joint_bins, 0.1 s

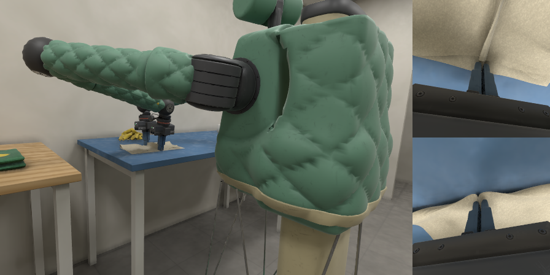R joints 98 21 -108 93 103 -77 -112, 776 34 817, -11 0 -99, 1 -100 0, 3. L joints 101 34 -110 123 -100 73 -89, 630 38 816, 16 0 -99, 0 -100 0, 2. Torso joints 546. Base. Camera -346 670 1040, 71 -69 -14, -69 -72 4

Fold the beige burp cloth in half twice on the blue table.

128 128 128 128 128 127 128 3 129 128 129 128 129 128 128 13 128 128 128 128
